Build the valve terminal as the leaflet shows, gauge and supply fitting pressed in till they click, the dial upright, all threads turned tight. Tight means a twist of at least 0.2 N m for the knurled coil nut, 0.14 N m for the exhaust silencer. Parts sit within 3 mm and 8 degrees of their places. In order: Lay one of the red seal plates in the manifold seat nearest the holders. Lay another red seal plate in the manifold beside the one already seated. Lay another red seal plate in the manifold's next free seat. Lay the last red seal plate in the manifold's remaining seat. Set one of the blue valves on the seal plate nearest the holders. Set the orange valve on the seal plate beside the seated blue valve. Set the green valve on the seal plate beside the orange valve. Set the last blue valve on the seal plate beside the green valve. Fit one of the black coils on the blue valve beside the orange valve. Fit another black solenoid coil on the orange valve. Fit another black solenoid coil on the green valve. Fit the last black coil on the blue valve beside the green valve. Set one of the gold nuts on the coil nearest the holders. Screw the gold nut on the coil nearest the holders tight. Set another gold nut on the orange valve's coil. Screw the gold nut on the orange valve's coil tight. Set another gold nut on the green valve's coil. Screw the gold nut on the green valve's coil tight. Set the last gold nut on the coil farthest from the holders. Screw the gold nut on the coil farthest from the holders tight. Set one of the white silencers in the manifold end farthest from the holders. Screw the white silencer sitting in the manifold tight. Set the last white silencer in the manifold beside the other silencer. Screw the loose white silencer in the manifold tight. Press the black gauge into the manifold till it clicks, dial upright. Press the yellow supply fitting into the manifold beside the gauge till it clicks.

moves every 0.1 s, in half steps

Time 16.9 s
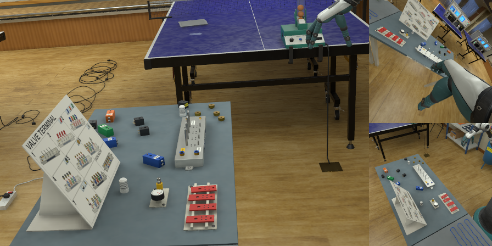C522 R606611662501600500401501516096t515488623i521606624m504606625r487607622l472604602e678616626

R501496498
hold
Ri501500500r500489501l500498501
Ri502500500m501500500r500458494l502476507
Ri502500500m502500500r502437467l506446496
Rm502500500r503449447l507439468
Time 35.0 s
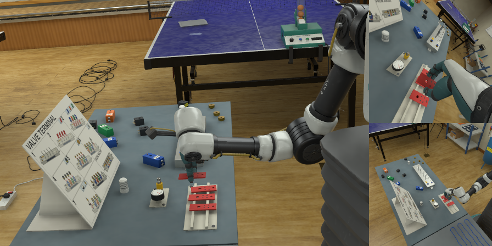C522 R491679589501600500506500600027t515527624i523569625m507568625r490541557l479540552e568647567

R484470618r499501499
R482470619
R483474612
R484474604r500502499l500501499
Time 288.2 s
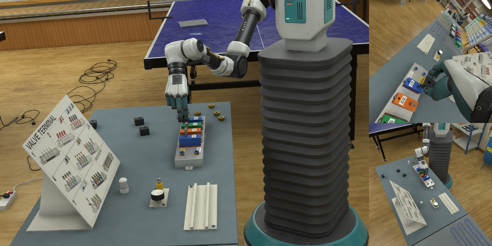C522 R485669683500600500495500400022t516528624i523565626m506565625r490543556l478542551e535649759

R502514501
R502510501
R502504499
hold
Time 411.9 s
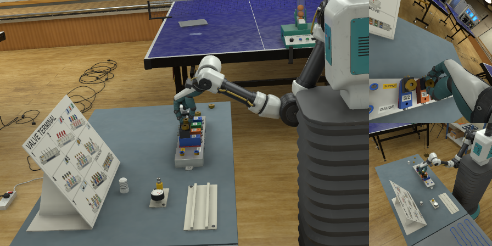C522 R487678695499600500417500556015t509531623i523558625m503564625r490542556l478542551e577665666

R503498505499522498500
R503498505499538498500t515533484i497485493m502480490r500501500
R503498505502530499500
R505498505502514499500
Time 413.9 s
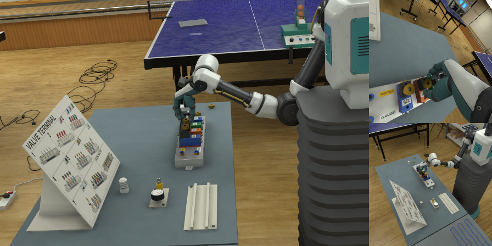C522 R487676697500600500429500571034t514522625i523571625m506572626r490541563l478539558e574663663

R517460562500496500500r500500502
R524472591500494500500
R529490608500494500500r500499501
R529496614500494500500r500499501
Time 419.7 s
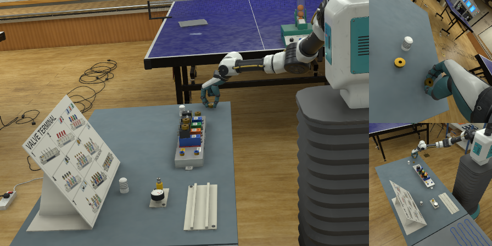C522 R513700796500600500416500555018t515531624i523565625m506564625r490540563l479539557e594639731

R503452497t501515496i499490498m500491497r500500497l501501498
R501426498t501512497i499492498m500493498l500500498
R500406492500496500500r500500497l500500498
R497398480500490500500t501515496l500500498
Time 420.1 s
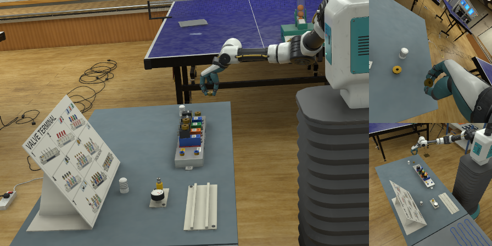C522 R512685795500600500415500553018t515530624i524564625m506563625r490540560l479540554e600633736

R491406459500478500500r500501497l500501498
R484418432500460500500t501517495i499492498m500493497l500501498
R478442404499444498500t501519493i499490497m500491496r500501498
R471468386498434499500t502520493r500501499l500501499
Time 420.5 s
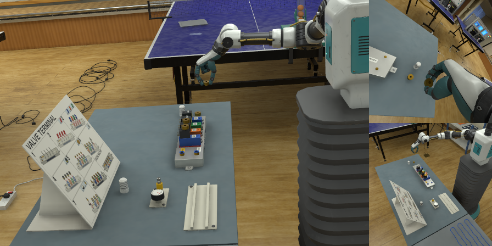C522 R508670779501600501403500523018t515531624i524564625m506563625r490541557l478541552e606622743

R467486376498428501500i498490497r500501499l500501499
R464494373498426501500r500501499
R464496375500426500500
R463496371500426500500
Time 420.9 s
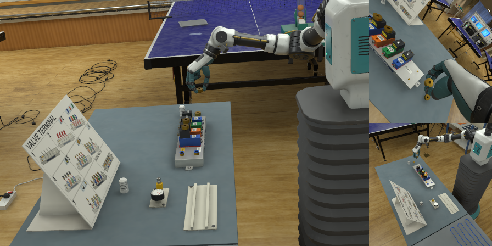C522 R500670753501600501405501469018t515531624i524564625m506563625r490542556l478542551e599629739

R466496373498428501500r499501499
R466496373498426501500t501516495i498491497m500492497
R466496374500426500500t501518494i498490497m500491496
R466496374500426500500t501516495i499491497m500492497r500501500
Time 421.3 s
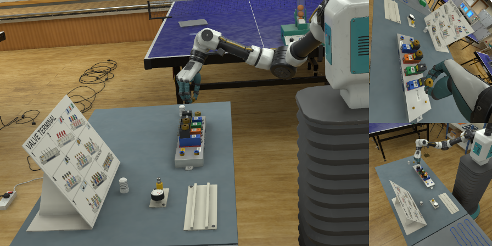C522 R492670726500600500435500424018t515531624i523564625m506563625r490543556l478542551e581640724

R471502392500436500500t501518494i499490497m500491496
R481512420500454500500t502519494
R492516455500474500500t501516495i498491497m500492497
R499512482t501513497i498493498m500494498
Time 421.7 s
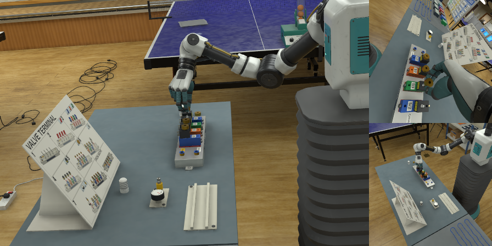C522 R488673711500600500461500408018t515531624i524564625m506563625r490543556l478542551e567644710

R503506497t501513496
hold
R502498499
hold
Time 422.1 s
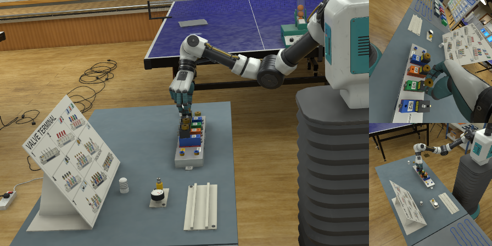C522 R488674711500600500461500408018t514530624i523564625m506564625r490543556l478542551e567644710

hold
hold
hold
hold
hold
R501496498
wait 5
R502500499
R502504499
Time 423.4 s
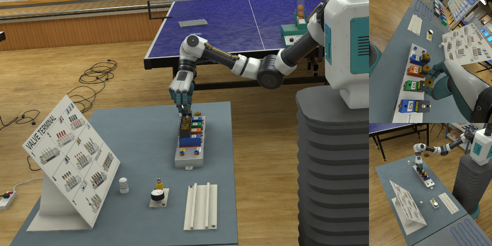C522 R488674711500600500461500408018t514530624i523564625m506564625r490543556l478542551e567644710

R502506499
R502506499
R501506498
R501506498
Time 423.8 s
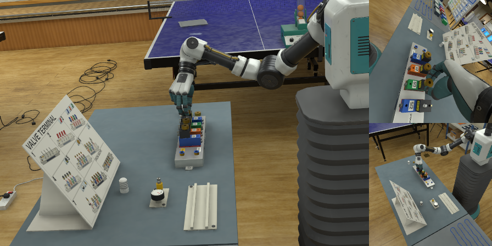C522 R488676712501600500461500408018t514530624i523564625m506564625r490543556l478542551e567645709

R501506498
R503506497502506501500
R504502499501534502500
R502500499500564500500t501514496i499492498
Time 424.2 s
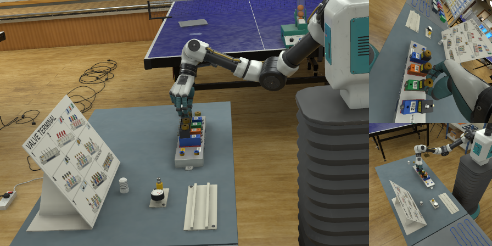C522 R488678711500600500452500413018t514530624i523564625m506563625r490543556l478542551e570647710

R502500499500578500500t501517495i499491497m500492497
R504498499500582500500t502518494i499490497m500491496
R504498499500584500500t502519494i498489497
R502498499500584500500m500490496
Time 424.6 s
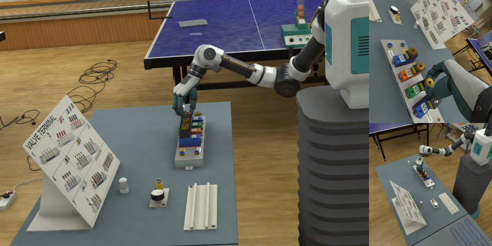C522 R488678711500600500415500447018t513531624i524564625m506564625r490543556l478542551e582654709

R502498499500584500500t503519494
R504498499500578500500
R504494499500548500500
R502490499
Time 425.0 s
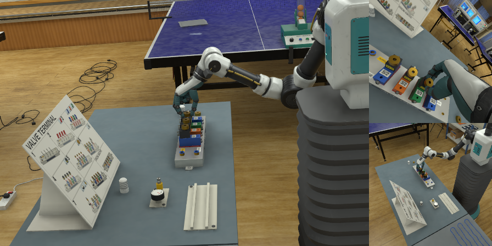C522 R488678711500600499400500502018t513531624i524564625m507564625r490543556l478542551e584661699

R502490499
R504490499502500501500
hold
hold
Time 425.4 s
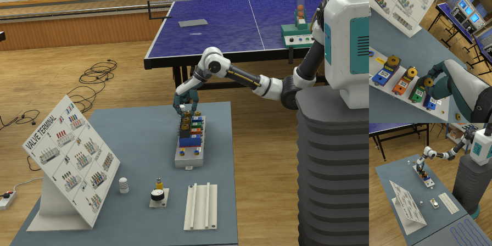C522 R488678711500600500400500505018t514531624i524565626m507564626r490543556l478542551e584661698

Rt503514496i498491497m499492497
Rt501505499i499497499m500497499
Rt500499500i500501500m500501500
Rt500497500i500503500m500503500
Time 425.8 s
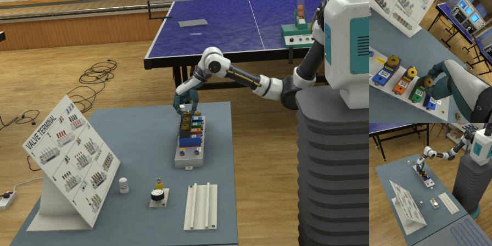C522 R489677711500600500400500505020t514530624i524566626m507565626r490543556l478542551e584661698

Rt500495500i500504500m500505500
Rt500484500i500515499m500515499r500498503l501498502
Rt501486500i500513499m500513499r500497504l501497503
Ri500508500m500508500r500498506l500498505
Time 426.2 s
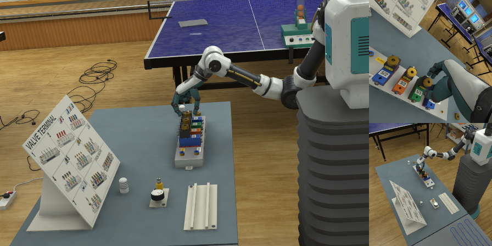C522 R489677711500600500400500505045t514518624i524579625m507578625r490541558l479540553e584661698

Ri500501500
Rr500500502l500500502
R499496498i500499500r500500502l501500502
R489498499r500500502
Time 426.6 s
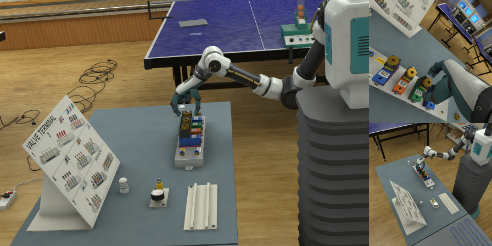C522 R488677711500600500400500505050t515514624i524580625m507580626r490540562l478539557e584661698

R480500495r500500502l501500502
R472500489r500500502l500500502
R469498486r500500502
R471496485
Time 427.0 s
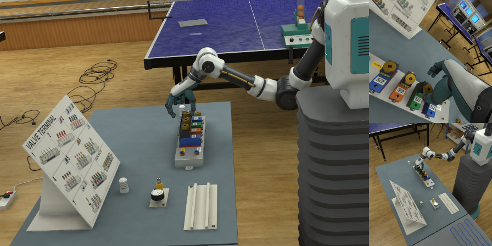C522 R483677710500600500400500505055t514509624i524579625m507580626r490540565l478539559e578660694

R476496488t501506500
R476496496t501510500
R475496507t499512500
R479496516t497514500
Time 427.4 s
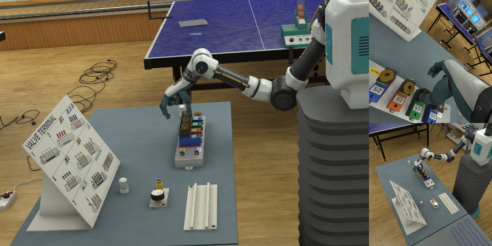C522 R478677709500600500400500505055t520509624i524579625m507580626r490540566l478539559e573659691

R489496522t494512500
R500496525t490510499
R511498524t490503499
R521498517t492498500
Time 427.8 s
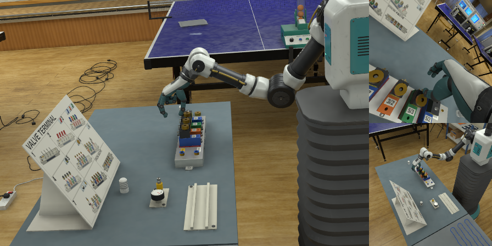C522 R477677713500600500400500505041t514523624i524579625m507580626r490540566l478539559e573657695

R526498505t496495500
R526498497t499493501
R527498491t501490501
R521498484t503488501
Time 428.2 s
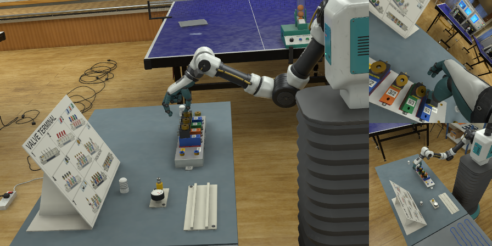C522 R481677714500600500400500505041t509523623i524579625m507580626r490540566l478539559e577659697

R515498477t506488501
R503498474t509491501
R493498475t510496501
R484496479t509501501
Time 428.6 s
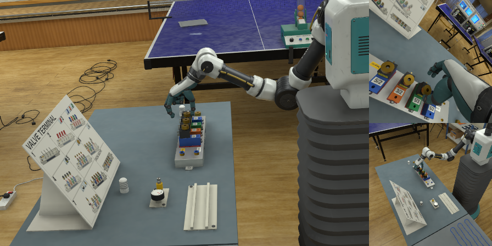C522 R483678711500600500400500505057t511508624i524579625m507580626r490540566l478539559e578660694

R479496485t507505500
R476496496t505508500
R476496504t502510500
R481496513t498511500
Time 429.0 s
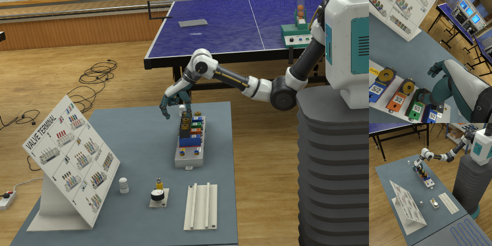C522 R478678709500600500400500505057t523507624i524579625m507580626r490540566l478539559e573659691

R489496520t495511500
R500496523t492509499
R511498524t490505499
R520498520t489500500
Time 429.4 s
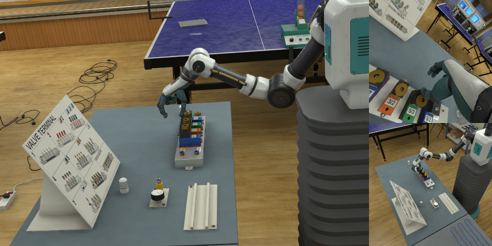C522 R477677713500600500400500505041t521523623i524579625m507580626r490540566l478539559e573657694

R525498510t489495501
R529500499t492490501
R529500492t496487501
R523500484t500485501
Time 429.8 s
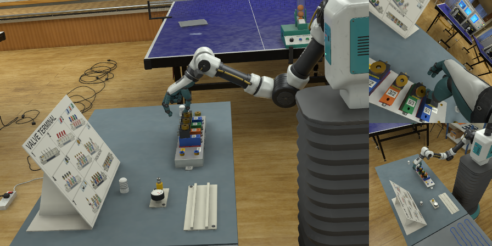C522 R481677714500600500400500505042t508522623i524579625m507580626r490540566l478539559e577659697

R515500477t504487501
R503498474t506491501
R493496475t508496501
R485496481t507500501
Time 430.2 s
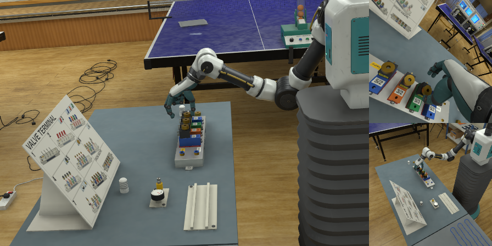C522 R482678710500600500400500505059t511506624i524579625m507580626r490540566l478539559e578660694

R480496489t507505501
R477496498t504507500
R477496506t502511500
R483496513t498513500
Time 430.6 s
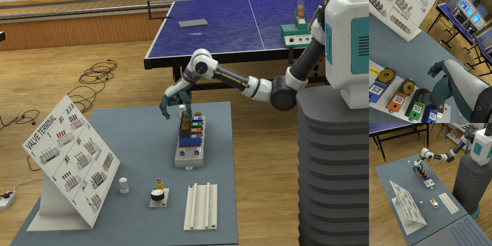C522 R479678709500600500400500505061t520504624i524579625m507580626r490540566l478539559e573659691

R489496522t494514500
R499496525t491511499
R509498525t489507499
R521500517t489500499
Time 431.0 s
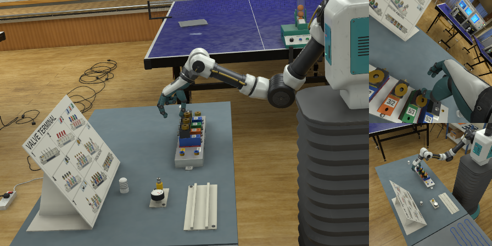C522 R476678713500600500400500505041t519523623i524579625m507580626r490540566l478539559e573657694

R527500509t491496500
R529500500t494492501
R529500492t497488501
R523500484t501486502
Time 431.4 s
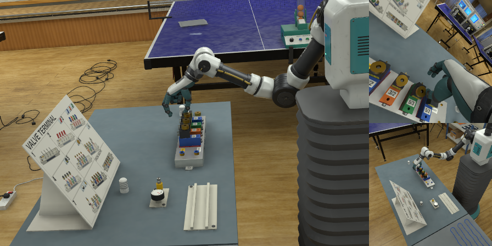C522 R481678714499600500400499505040t509525623i524579625m507580626r490540566l478539559e578659697

R515500477t504487502
R503496474t507491501
R494496477t509496501
R485496481t510500500
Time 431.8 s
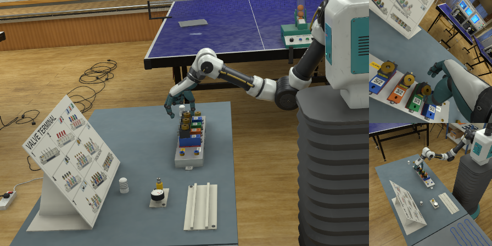C522 R483678711500600500400500505057t508508624i524579625m507580626r490540566l478539559e578660694

R480496487t509504500
R473498493t507508500
R471496500t504512500
R472496512t500514500
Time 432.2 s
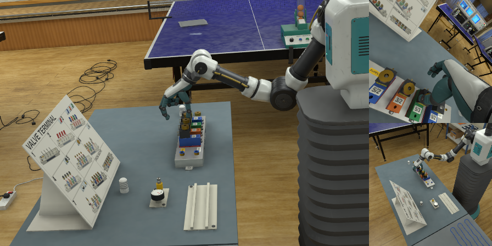C522 R478678708500600500400500505060t520504624i524579625m507580626r490540566l478539559e573659691

R480496524t496513500
R496498532t495507500
R512496530t496501500
R527494517t497497500
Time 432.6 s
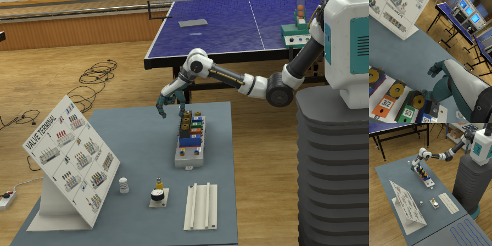C522 R476678715500600500400500505046t517518624i524579625m507580626r490540566l478539559e572656695

R534494503t498496500
R533498491
R526498481t501495501
R520498476t503492501
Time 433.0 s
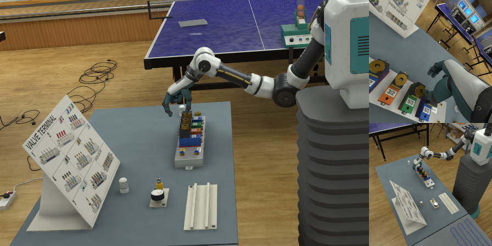C522 R481678715499600500400499505044t512520623i524579625m507580626r490540566l478539559e578659697

R518498474t505490501
R524500473t509487501
R530500471t513485502
R527496484t511493501
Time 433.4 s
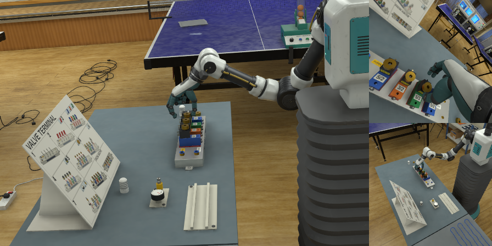C522 R486678710500600500400500505054t516510624i524579625m507580626r490540566l478539559e581661695

R521494503t501501500
R513496509t497505500
Rt496506500
hold
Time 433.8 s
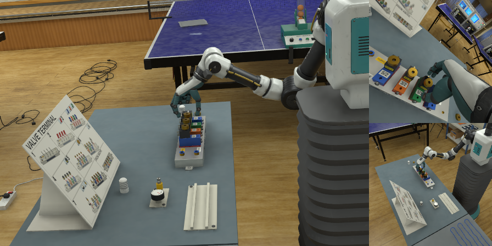C522 R489678711500600500400500505052t516512625i524579625m507580626r490540566l478539559e584661698

hold
R501496496500458500500t500504500i500495500m500494500
R501496498502416499500t500504500
R502496501502398499500t500505500i500495500m500494500
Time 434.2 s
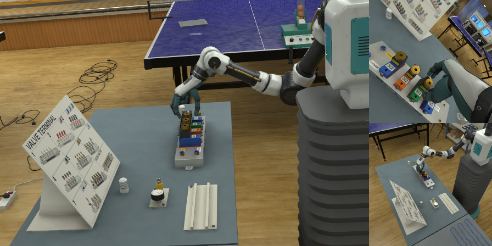C522 R488678711500600500401500484046t515515625i524577625m507577626r490540566l478539559e584658705

R502496501500396500500t500505500i500496500m500496500
R500496500498398501500t500505500i500497500
R499494498498402501500t500503499m500497499
R501494496499438502500t500509498i499495499m499495498r500500499l501500499
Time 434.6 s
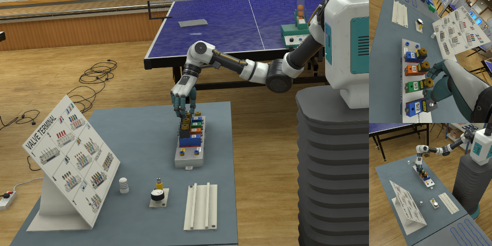C522 R488678711500600500446500416035t516522625i524572625m507571626r490540566l478539559e572648710

R501494496501478502500t499501500i500499500m499500500r500500501l501500500
R504496499
Rm500503501r500500501
Ri500501500
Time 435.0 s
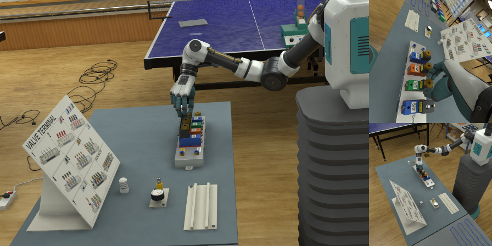C522 R489678711499600500455500411033t515523625i524571625m506571625r490540566l479539559e570646710

Rt500499500
hold
R500498500
hold
